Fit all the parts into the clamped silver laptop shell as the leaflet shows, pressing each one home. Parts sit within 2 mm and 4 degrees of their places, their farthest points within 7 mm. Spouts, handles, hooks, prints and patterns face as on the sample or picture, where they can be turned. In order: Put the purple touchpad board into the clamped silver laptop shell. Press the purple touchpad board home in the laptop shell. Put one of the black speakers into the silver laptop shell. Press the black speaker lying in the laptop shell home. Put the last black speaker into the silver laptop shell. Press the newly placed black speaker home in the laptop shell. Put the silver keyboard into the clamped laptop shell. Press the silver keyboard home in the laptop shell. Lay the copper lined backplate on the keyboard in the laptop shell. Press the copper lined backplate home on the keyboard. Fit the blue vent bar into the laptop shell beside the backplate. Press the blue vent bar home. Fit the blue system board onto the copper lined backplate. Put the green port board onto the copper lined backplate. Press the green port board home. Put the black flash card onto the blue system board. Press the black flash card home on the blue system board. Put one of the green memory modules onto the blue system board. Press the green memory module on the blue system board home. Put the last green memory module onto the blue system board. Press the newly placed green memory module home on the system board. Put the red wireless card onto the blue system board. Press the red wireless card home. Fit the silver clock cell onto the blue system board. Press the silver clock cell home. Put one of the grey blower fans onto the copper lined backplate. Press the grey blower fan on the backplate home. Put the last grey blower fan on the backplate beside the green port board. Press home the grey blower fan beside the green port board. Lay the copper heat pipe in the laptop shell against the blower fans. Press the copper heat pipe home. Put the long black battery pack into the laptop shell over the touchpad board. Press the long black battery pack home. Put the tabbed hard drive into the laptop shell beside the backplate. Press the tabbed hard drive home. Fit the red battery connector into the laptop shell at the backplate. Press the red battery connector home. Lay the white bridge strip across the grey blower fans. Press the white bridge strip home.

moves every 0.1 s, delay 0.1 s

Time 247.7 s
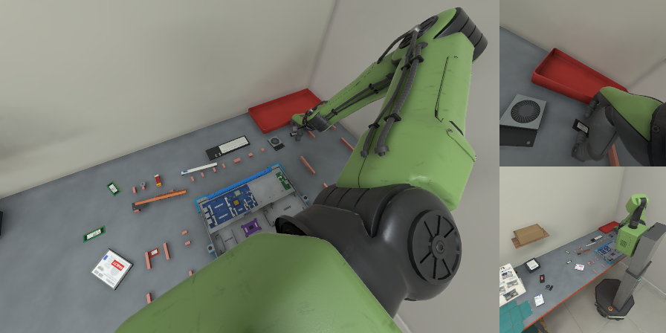C559 R549649383500600503484497599017t517524606i517569607m506543574r490540566e578539331

hold
Rt500500501
hold
hold
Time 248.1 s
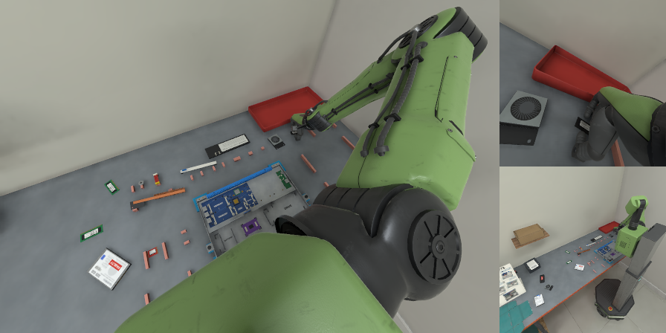C559 R549649383500600503484497599017t517524606i517569607m506543574r490540566e578538331

Rt501505501i501496501
Rt501505500
Ri501495500
Ri500495500
Rt500502500i500495500
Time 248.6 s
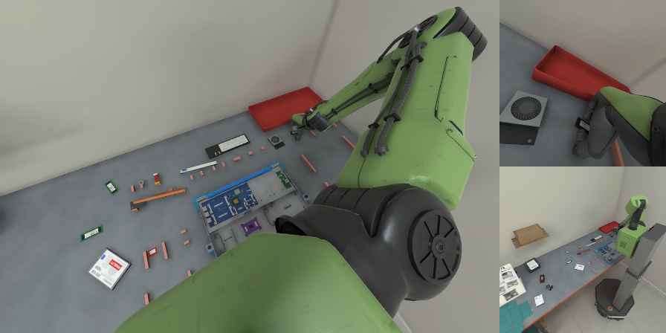C559 R549649384500600503484497599010t517529606i518564608m506543574r490540566e578538331

Ri500495500
Rt500503500i500495500
Rt500500499i500498499m500500499r500500499
Rm500500498r500500498
Rm500500497r500500497
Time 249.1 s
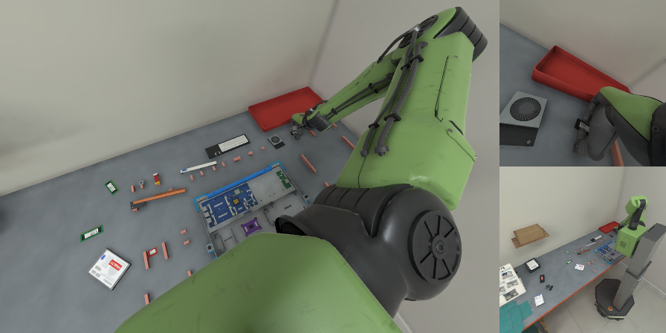C559 R549649384500600503484497599008t517529606i518561608m506543573r490540565e578538331

Rm500500497
hold
hold
R500498500m500500499r500501499
R500492500e501492500
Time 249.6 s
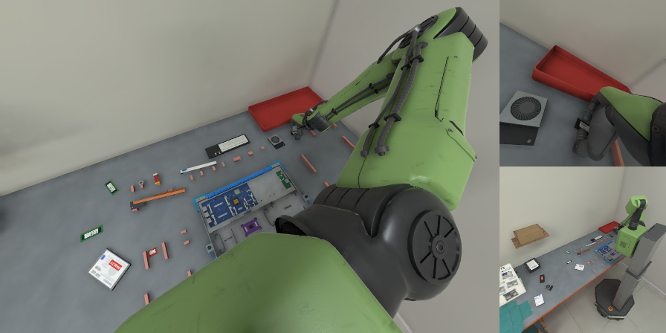C559 R549649383500600503484497599008t518529606i518561608m507544570r490540563e578538331

R500482500e501483500
R499473500e503476498
R499470499e507476495
R500471499e507477496
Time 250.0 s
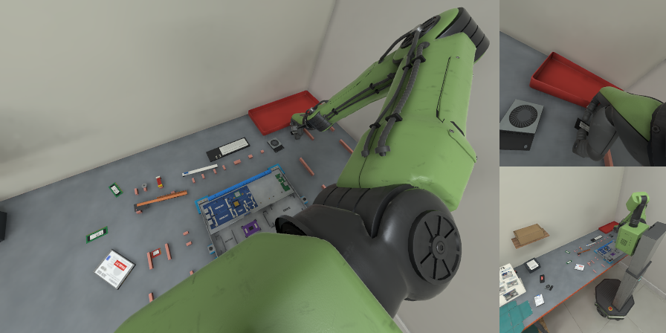C559 R549648383499600504484496599008t518529606i518561608m507544570r490541562e579538330

R501473500e504477498
R500477500e498476501
R499483500e493479505
Re495488504
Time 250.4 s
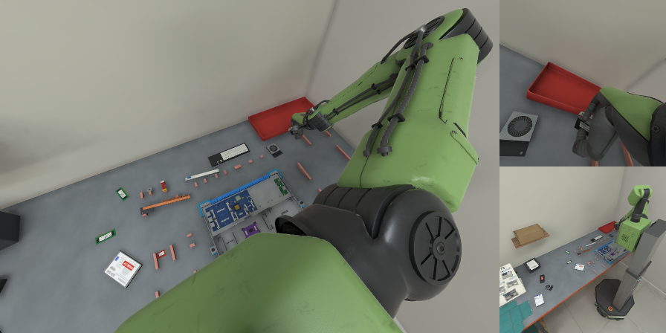C559 R549648383499600503484497599008t518529606i518561608m507544570r490541562e578538330

R500498500
hold
hold
hold
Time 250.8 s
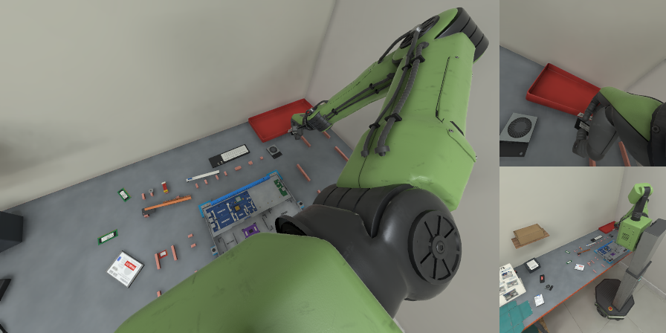C559 R549649383500600503484497599008t518529606i518561608m507544570r490541562e578538330

R491499494500499500500
R481498488500498500500
R472497480500497500500
R467496475500497500500
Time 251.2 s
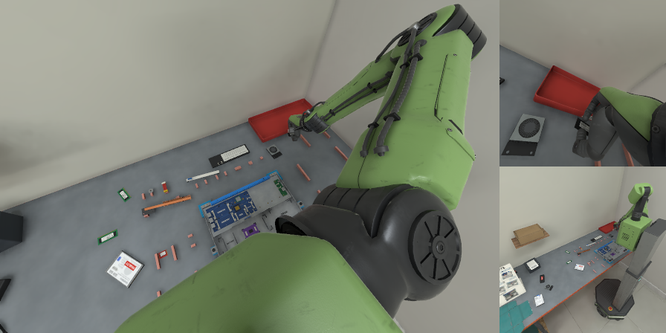C559 R544648380499600503482497598008t518529606i518561608m507544570r490541562e577537331

R465494470500496500500
R467493469500496500500
R473494473500497500500
R481495479499498500500
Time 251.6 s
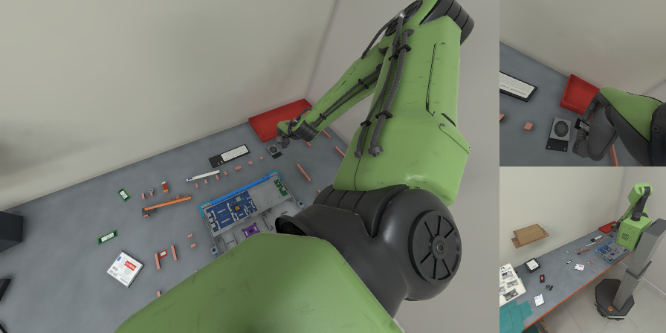C559 R530646367500600503477497597008t518529606i518561608m507544570r490541562e568533335

R490497488
hold
hold
hold
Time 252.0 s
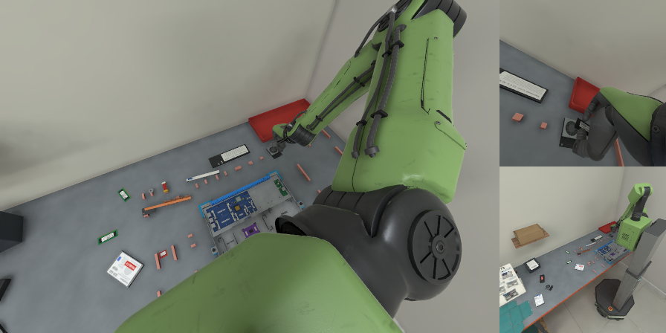C559 R527645364499600503476497597008t518529606i518561608m507544570r490541562e567532335

hold
B500500493
R500499500500500500500 B500500482
B500500466
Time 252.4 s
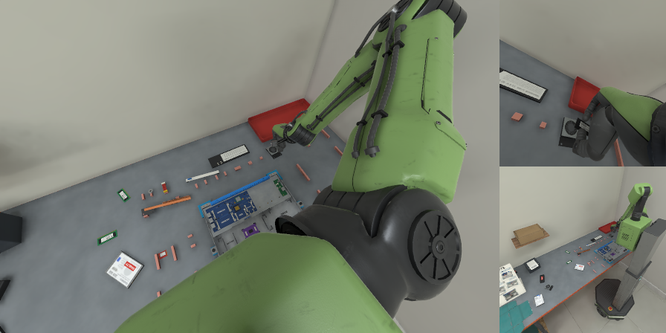C559 R527645364499600503476497597008t518529606i518561608m507544570r490541562e567532335

R501500499 B500500453
R502500499 B500500442
B500500433
B500500426
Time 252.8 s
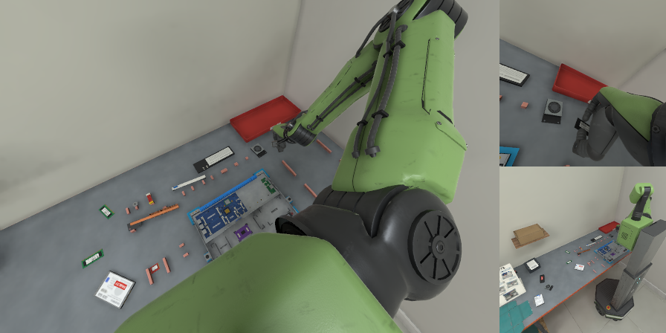C559 R527645364499600503476497597008t518529606i518561608m507544570r490541562e565532337

B500500422
B500500420
B500500421
B500500423
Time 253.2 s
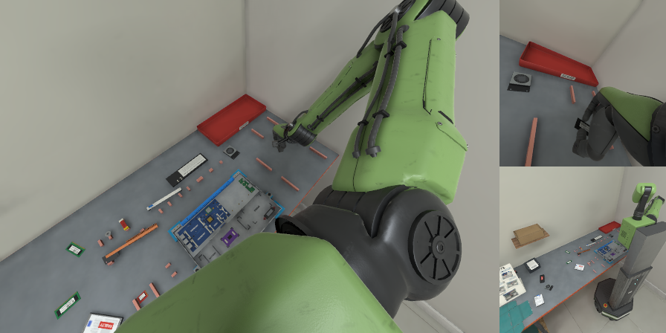C559 R527645364499600503476497597008t518529606i518561608m507544570r490541562e564532337

B500500429
B500500437
B500500448
B500500460
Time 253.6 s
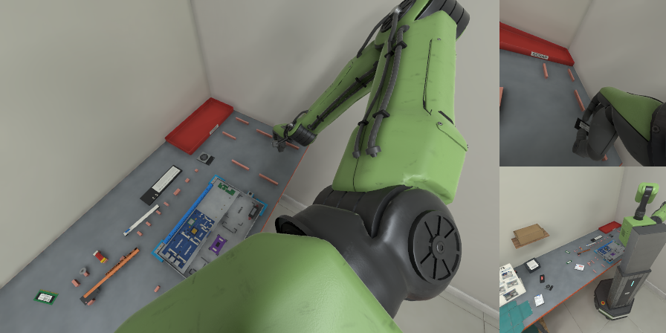C559 R527645364499600503476497597008t518529606i518561608m507544570r490541562e565532336

B500500473
R498500500 B499500487
B495500497
R498500500 B485500501
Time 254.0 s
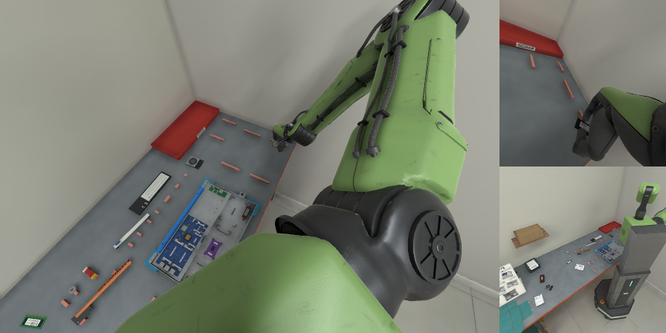C559 R527645364499600503476497597008t518529606i518561608m507544570r490541562e567532335

B473500501
B460500500
B450500500
B441500500
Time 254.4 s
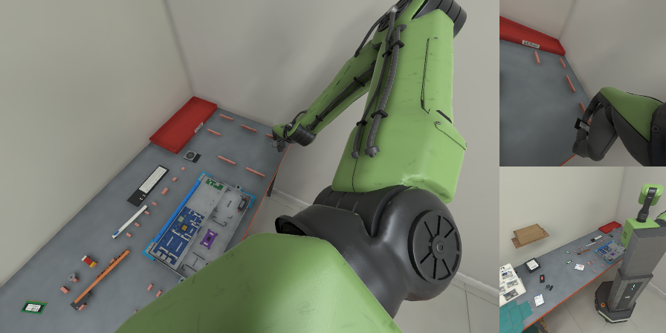C559 R527645364499600503476497597008t518529606i518561608m507544570r490541562e567532335

B435500500
B432500500
B431500500
B433500500
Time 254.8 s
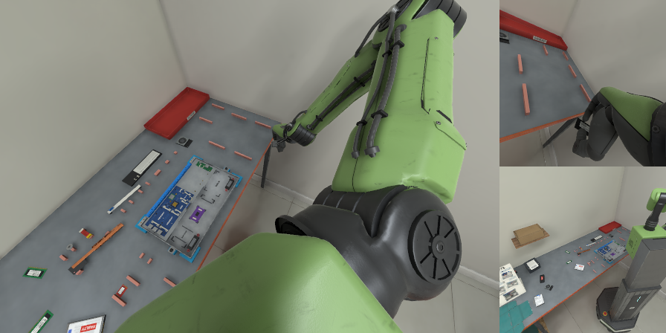C559 R527645364499600503476497597008t518529606i518561608m507544570r490541562e567532336

B437500500
B445500500
B454500500
B465500500
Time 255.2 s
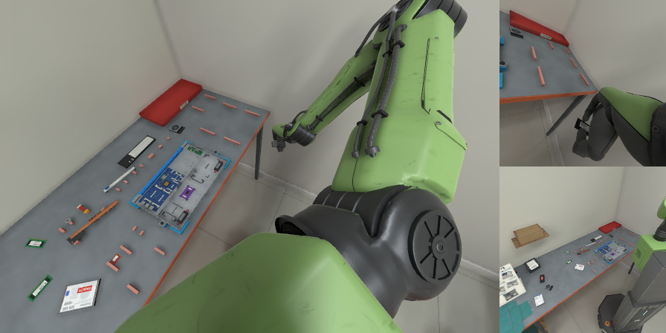C559 R527645364499600503476497597008t518529606i518561608m507544570r490541562e566532336

B476500500
hold
B498500505
B501500514
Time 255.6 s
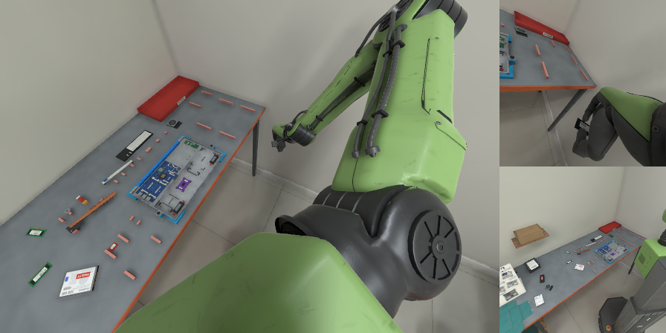C559 R527645365499600503476497597008t518529606i518561608m507544570r490541562e566532336

B500500527
B500500539
R499499499 B500500549
R498500500 B500500558
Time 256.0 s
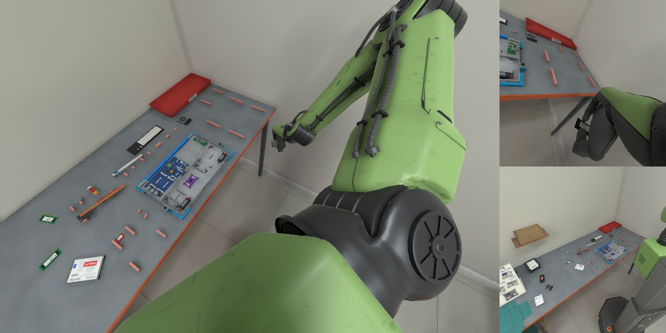C559 R527645364499600503476497597008t518529606i518561608m507544570r490541562e566532336

B500500566
B500500573
R499499499500499499500 B500500578
R499499499 B500500582
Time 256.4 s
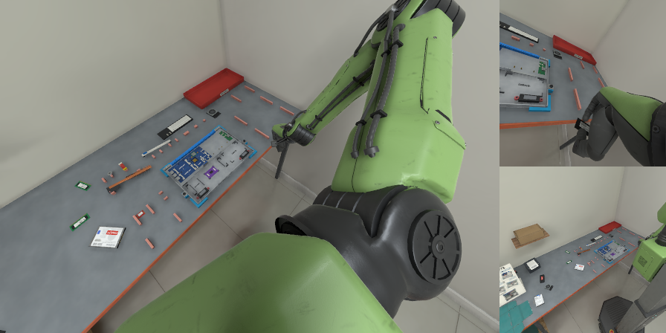C559 R527645364499600503476497597008t518529606i518561608m507544570r490541562e566532336

B500500584
B500500585
B500500584
B500500581
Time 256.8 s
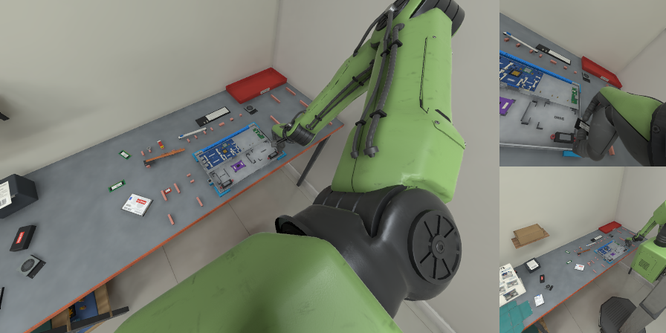C559 R527645364500600503475497597008t518529606i518561608m507544570r490541562e569532334

B500500576
B500500570
B500500563
B500500554
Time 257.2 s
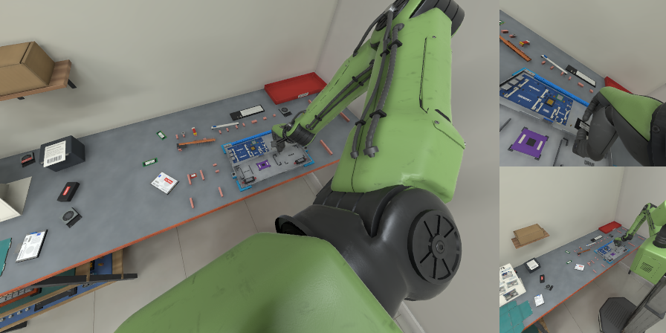C559 R527645364500600503475497597008t518529606i518561608m507544570r490541562e566532336

B500500544
R501500500 B500500533
B500500522
R502499499500501501500 B500500511
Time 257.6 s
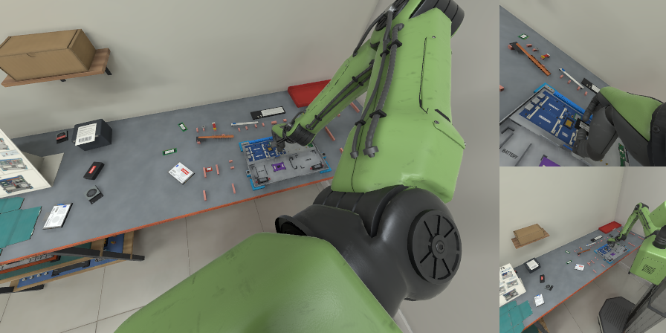C559 R527645364500600503475497597008t518529606i518561608m507544570r490541562e566532336

R502499499
hold
hold
hold
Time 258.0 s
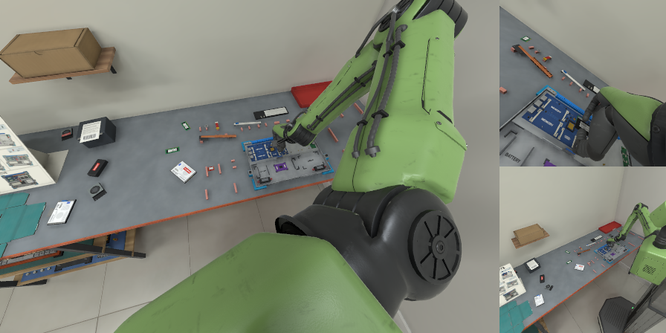C559 R527645364499600503476497597008t518529606i518561608m507544570r490541562e567532335

hold
R500504500e500504500
R500511500e500511500
R500520500e498519501
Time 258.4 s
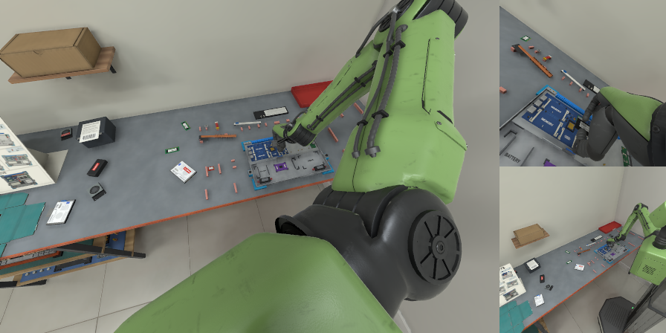C559 R527645364499600503476497597008t518529606i518561608m507544570r490541562e567532335

R500526500e494523503
R500528500e493524503
R500526499e497524501
R500519499e505522497
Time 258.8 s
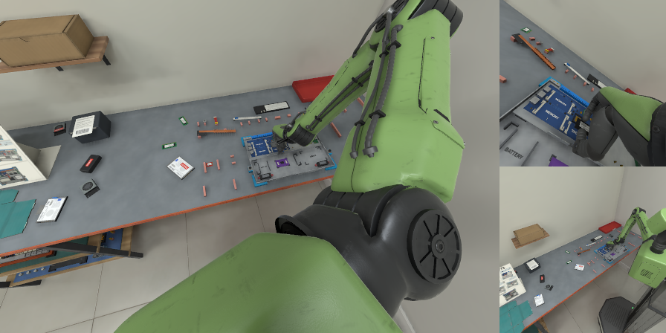C559 R527646364500600502476498597008t518529606i518561608m507544570r490541562e566532336

R500510499e506513497
hold
hold
R498499502501500499500
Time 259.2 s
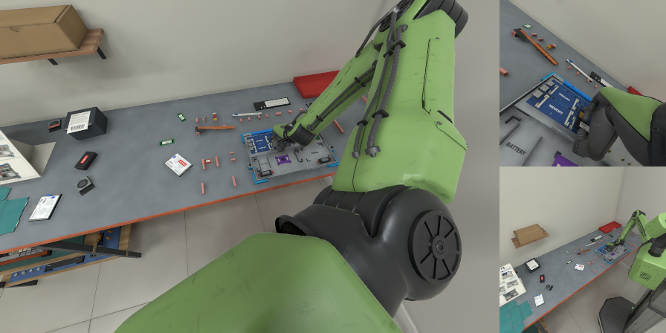C559 R527645364499600503476497597008t518529606i518561608m507544570r490541562e567532335

R497500503
R497500503
hold
hold
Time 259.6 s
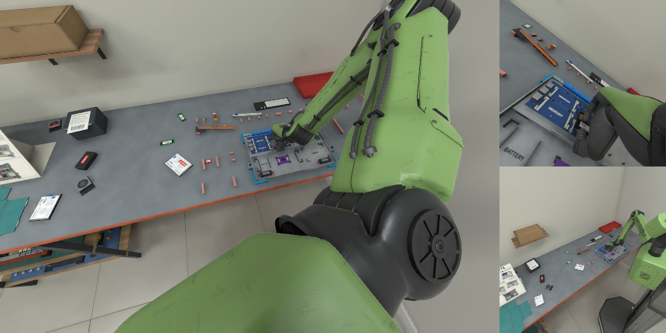C559 R526645365500600504476496597008t518529606i518561608m507544570r490541562e565532336

hold
hold
R501500499
hold
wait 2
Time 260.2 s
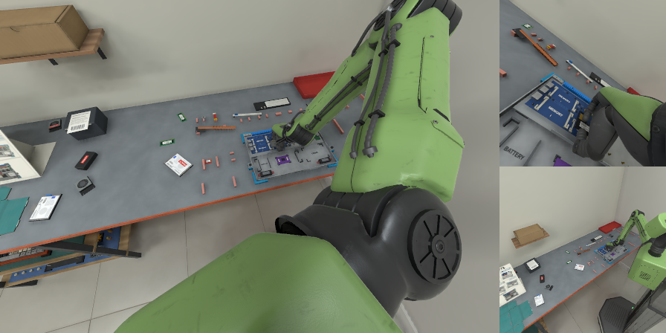C559 R527645365500600504476496597008t518529606i518561608m507544570r490541562e565532336

hold
R499504500e498504501
R500509500e498508501
R500511500e499511500
Re500507500
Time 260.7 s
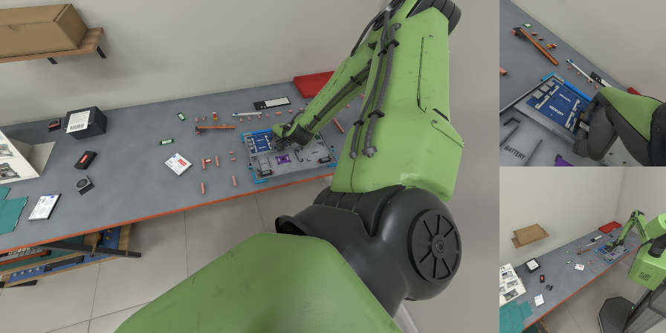C559 R527645365500600504476496597008t518529606i518561608m507544570r490541562e565532336

hold
Rt500501500i500498499
hold
R500500500
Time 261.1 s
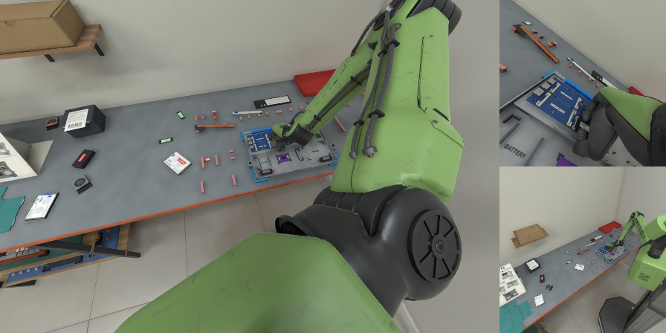C559 R527645365500600504476496597008t518529606i518561608m507544570r490541562e565532336

hold
Ri500499500
Rt500499500i500501500
Rt500497500i500502500
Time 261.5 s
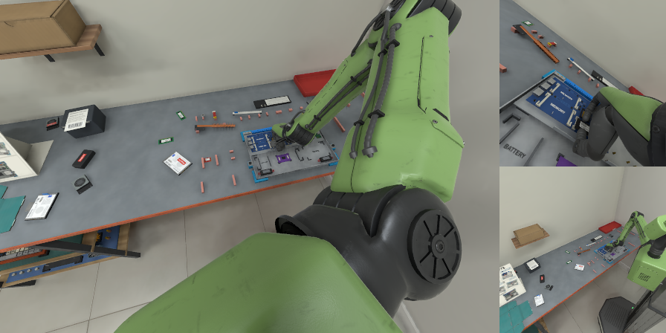C559 R527645365500600504476496597008t518529606i518561608m507544570r490541562e565532336

Rt500496501i500504500
Rt499496500i499507500m500500502r500499502
Rm500500503r500499503
Rm500500504r500499503
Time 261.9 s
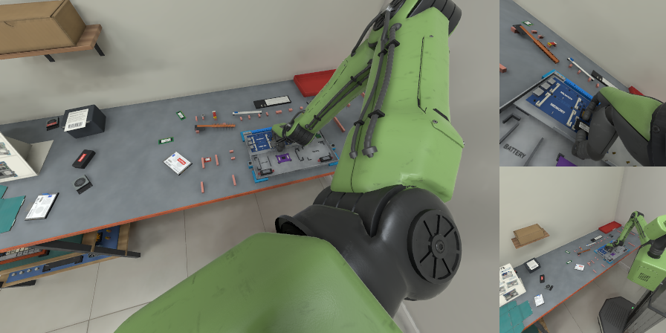C559 R527645365500600504476496597014t517526606i517567608m507543570r490541563e565532336

Rt500498500r500500502
hold
Rr500500501
Rt500499501
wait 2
R500496500e500496500
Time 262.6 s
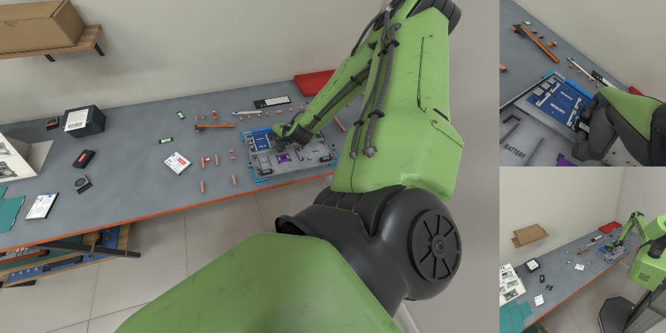C559 R527645365500600504476496597017t517525606i517569608m507543574r490540566e565532336

R500489500t500499501e500489500
R500483500e500483500
R500483500e499484500
R500489499t500501500e499490500
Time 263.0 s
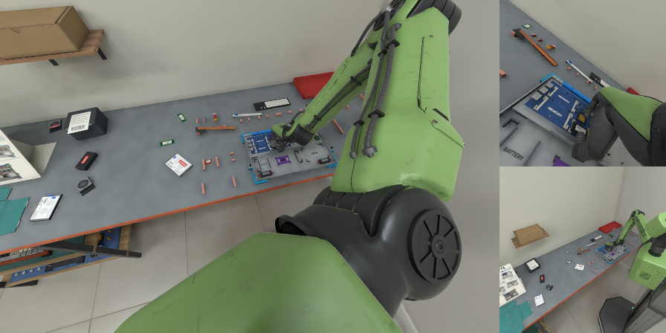C559 R527645365500600504476496597017t517524607i517569608m507543574r490540566e565532336

R500497500e499497500
hold
hold
hold
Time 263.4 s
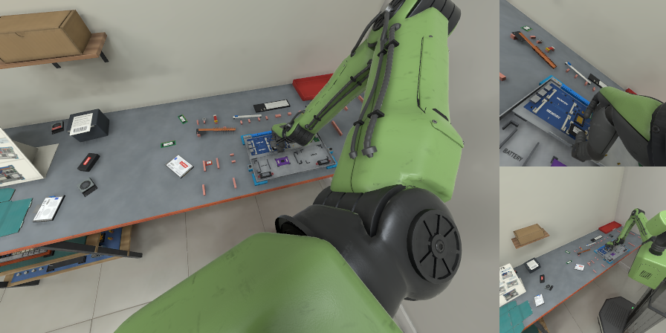C559 R527645365500600504476496597017t517525607i517569608m507543574r490540566e565532336

hold
Rt508504502i499507503m499500504
Rt532520501i500524510m499505524r500499513
Rt546539492i501551504m497542550r498517543
Rt541554478i508562489m497596533r494566551
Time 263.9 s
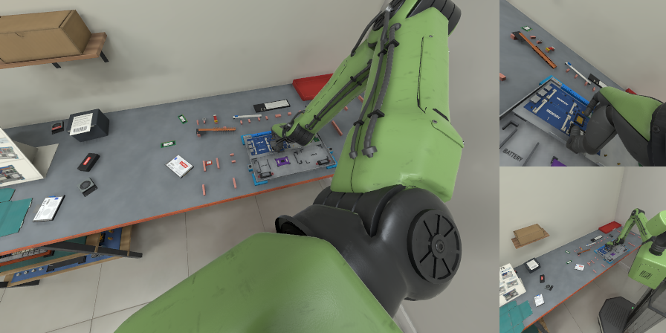C559 R527645365500600504476496597016t547541609i516595618m505550602r490539583e565532336

Rt515558468m498599505r493597522
Rt491545472i508519488m503564483r495583492
Rt492523483i504506494m502518488r498542481
Rt495505497i500497503m501504497r499515488
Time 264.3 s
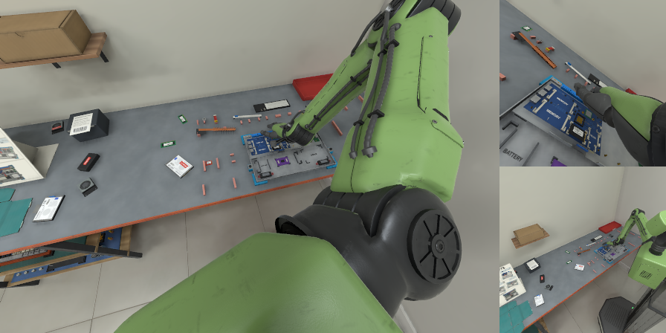C559 R527645365500600504476496597027t561601575i525639602m504646609r483637604e565532336

Rt499489508i493471520m500469515r500490507
Rt490475514i490436527m500420507r503443518
Rt478462511i494419517m502404475r506407493
Rt466456498i499437503m503432454r507419458
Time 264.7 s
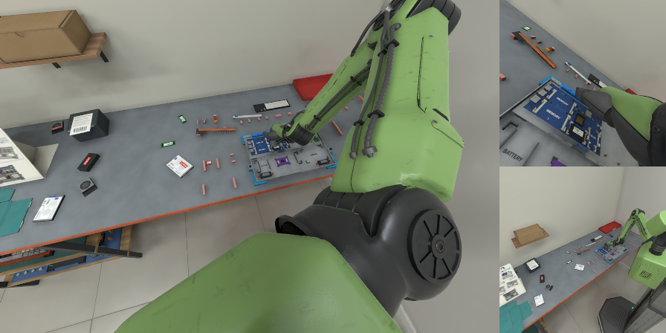C559 R527645365500600504476496597000t550579588i516582628m504569616r484583619e565532336

Rt472466493i502467496m502474463r507457448
Rt483481493i501490498
Rt494493497i500497499m500498493
Rt497497498i500497499m500500495r500500497
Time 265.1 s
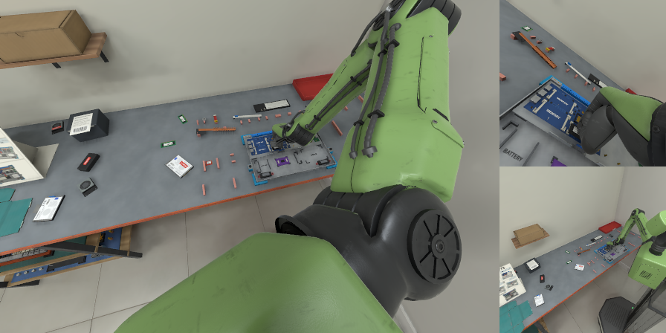C559 R527645365500600504476496597000t523546581i517550625m506543579r491540567e565532336

R500499499t498498499i500498500
R501499497i500499500
Ri500501500m500500499
Ri499500500
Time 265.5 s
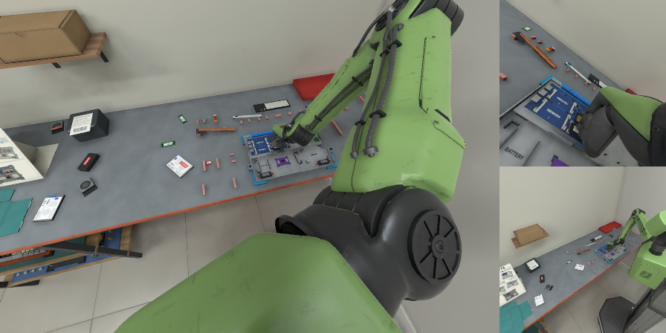C559 R527645364500600504476496597000t521544580i517547624m506544575r490540566e566532336

Ri500501500
hold
hold
R500504500e498503501
R500510500i500502501e498509501
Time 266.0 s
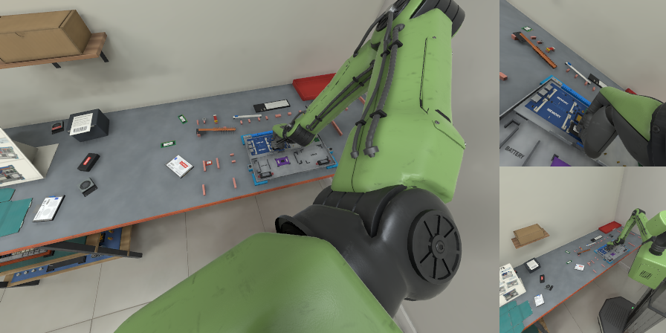C559 R527645364500600504476496597000t521544580i518546624m506543574r490540566e566532336

R500514500e499514501
R500512500e500512500
Ri499503501
Ri499504502
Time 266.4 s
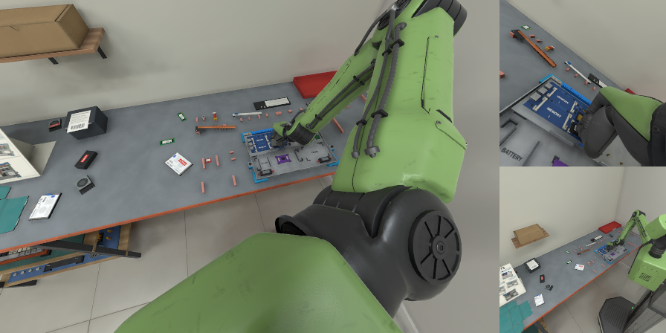C559 R527643367500600506476494597000t521544580i518543623m506543574r490540566e566532337

Ri499505502
R500509496i499507502
Ri499506502
R500508496i498509503
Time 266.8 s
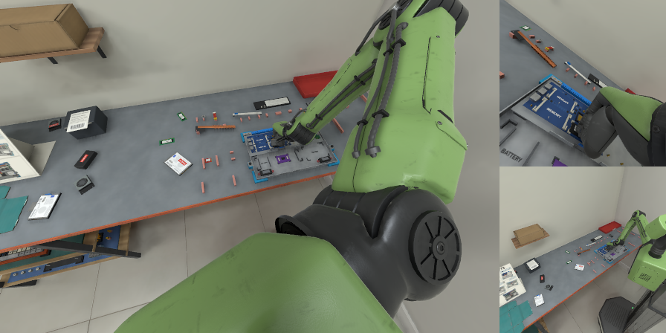C559 R527643367499600506476494597000t521544580i518543622m506543574r490540566e567532337

R500502496i498510504e495495503
R500492495i498511504e495486503
R500483497i498510503e496478502
R500477501i500502501e498476501
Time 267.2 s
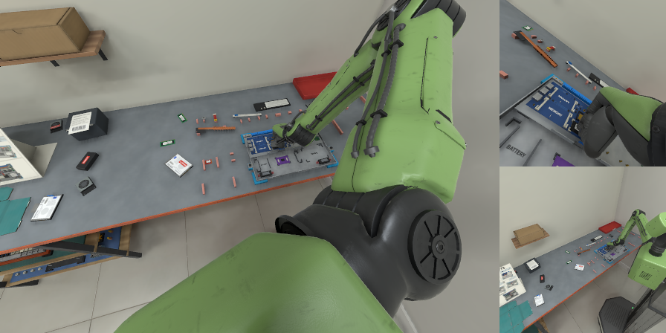C559 R527645364500600504476496597000t521544580i517551626m506543574r490540566e566533336

R501480499i500497499e498480501
R501488499e498488501
Ri500497499e499496501
hold
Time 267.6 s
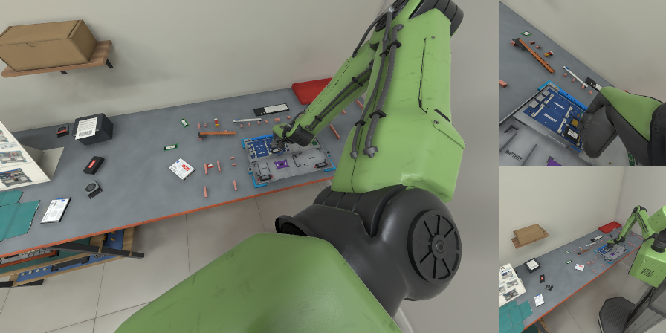C559 R527645364500600504476496597000t521544580i517549625m506543574r490540566e566532336

Ri500499500
hold
hold
Rt499500505i499506502
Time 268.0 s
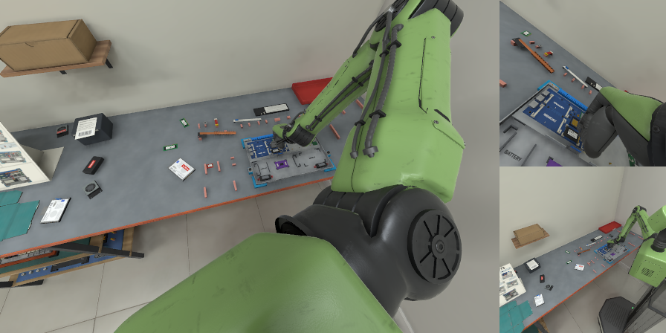C559 R527645364500600504476496597000t521544580i517547624m506543574r490540566e566532336

Rt498495525i497524505
Rt496473541i497540503
Rt495449536i499547498
Rt496452519i500537495
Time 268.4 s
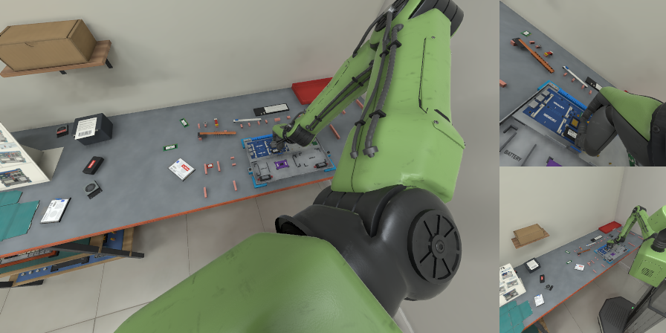C559 R527645364500600504476496597028t517521620i514585628m506543574r490540566e566532336

Rt498468503
Rt499487499
Rt500494499
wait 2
B502500502
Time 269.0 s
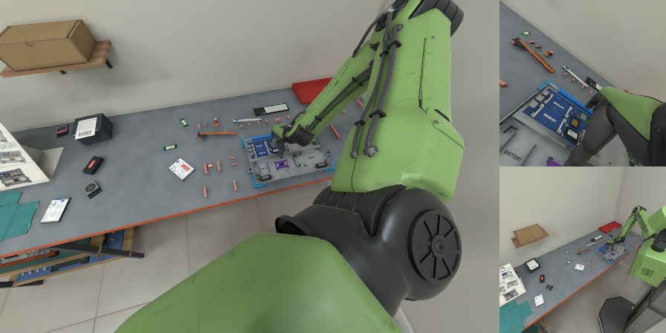C559 R527645364500600504476496597072t515488623i515606624m506543574r490540566e566532336

B509500511
B520500524
R497501502 B533501540
B544502553
